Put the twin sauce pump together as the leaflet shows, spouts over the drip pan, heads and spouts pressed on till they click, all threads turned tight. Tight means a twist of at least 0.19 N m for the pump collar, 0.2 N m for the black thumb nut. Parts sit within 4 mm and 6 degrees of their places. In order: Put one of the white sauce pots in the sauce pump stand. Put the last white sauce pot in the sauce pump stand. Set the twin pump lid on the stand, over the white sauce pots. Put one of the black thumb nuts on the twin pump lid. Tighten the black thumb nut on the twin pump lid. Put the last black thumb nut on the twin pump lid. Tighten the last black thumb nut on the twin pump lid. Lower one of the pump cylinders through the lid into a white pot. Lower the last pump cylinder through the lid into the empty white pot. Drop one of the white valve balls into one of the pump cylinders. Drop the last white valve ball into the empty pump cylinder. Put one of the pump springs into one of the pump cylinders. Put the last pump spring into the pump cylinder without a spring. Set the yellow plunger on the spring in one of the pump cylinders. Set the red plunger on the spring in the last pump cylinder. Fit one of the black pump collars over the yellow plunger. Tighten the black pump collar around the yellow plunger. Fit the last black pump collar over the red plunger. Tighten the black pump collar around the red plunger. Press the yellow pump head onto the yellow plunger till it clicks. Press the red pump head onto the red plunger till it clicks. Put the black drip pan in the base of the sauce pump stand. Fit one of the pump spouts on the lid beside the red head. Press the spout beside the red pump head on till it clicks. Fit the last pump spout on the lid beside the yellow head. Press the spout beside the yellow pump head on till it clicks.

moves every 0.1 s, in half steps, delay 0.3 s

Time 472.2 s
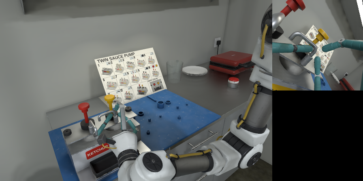C526 R474584388474479594593467518023t500482668i516509668m485508667e577608356

R525492492525474488500e566498574
R530484507538458483500
R530472510547452486500
R523456502547450492500
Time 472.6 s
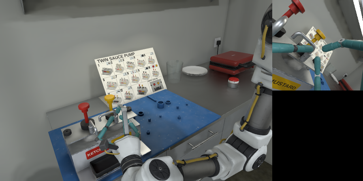C526 R476583382470476593591465520022t500482668i516509668m485508667e579609353

R517442494548450498500
R513432494547450501500
R509424500548448503500e531400674
R508428516549446500500e520368689
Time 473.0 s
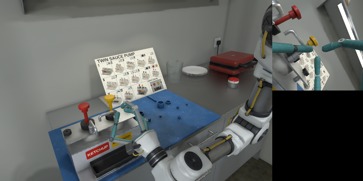C526 R479576382443457570580450534022t500482668i516509668m485508667e596605378

R508436538548448494500e526336686
R507448550545454487500e535328655
R504458549538464483500e536340616
R501468547532472479500e521344592
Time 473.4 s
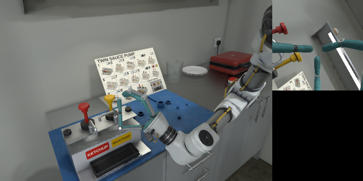C526 R479563382426441532567438542022t500482668i516509668m485508667e604588408

R497472544528478479500e509348576
R488468539528478479500e512360556
R478462533525478479500e532396529
R472460529526478476500e554434505
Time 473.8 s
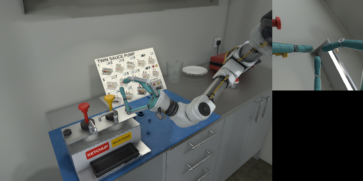C526 R479556390415447499549421538022t500482668i516509668m485508667e610557433

R461454520527478473500e556464492
R438450497530472467500e532486493
R418452469532468462500e490500503
R408468441532466457500e447506515
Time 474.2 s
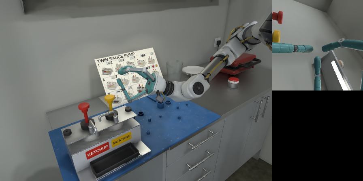C526 R475551394410462478531410530022t500482668i516509668m485508667e614536440

R411486419530468456500e411500524
R419504404528470457500e389490528
R433518393528470457500
R447534390534470452500
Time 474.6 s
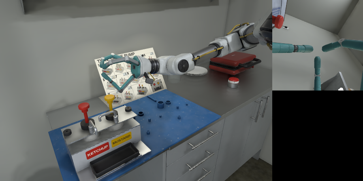C526 R460546387412490454503401515022t500482668i516509668m485508667e614536440

R466546401539472449500
R488554421545474446500
R512554452547476447500
R534546488550480448500
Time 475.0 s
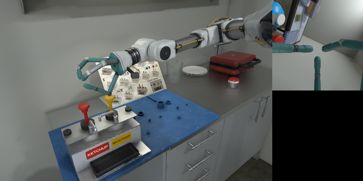C526 R449552368424524440474404495022t500482668i516509668m485508667e592530445

R550536520552484447500
R557528543554488446500
R560522553555492448500
R557518552557496449500
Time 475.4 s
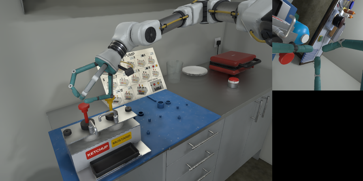C526 R452565362447563443448423463022t500482668i516509668m485508667e572506446

R553518543558498451500
R548518530559498453500
R539524516554496460500
R530528505541496471500
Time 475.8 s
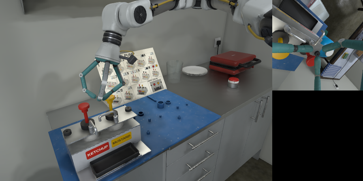C526 R464572373475591468431460440022t500482668i516509668m485508667e563491441

R519530502525498483500
R512530501
R505526502
R504520500e496514504
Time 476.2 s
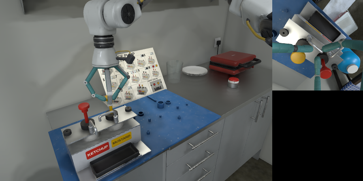C526 R472577378498600497427496432022t500482668i516509668m485508667e547473429

R501510497500500500500e496514504
hold
R503500496
hold
